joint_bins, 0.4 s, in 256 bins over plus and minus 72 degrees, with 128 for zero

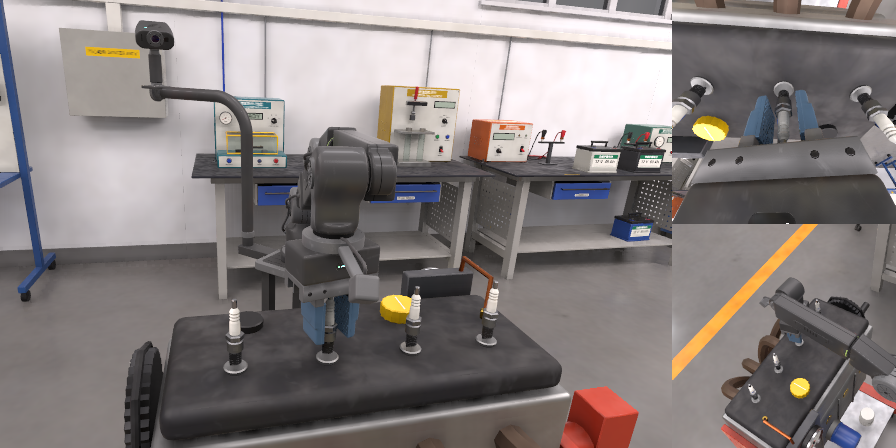R joints -41 55 33 0 92 162, 482 354 50, 0 0 -100, 86 -52 0, 29. Camera 898 594 330, -83 -47 -30, -51 86 5

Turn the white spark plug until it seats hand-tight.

128 128 127 128 129 72 80
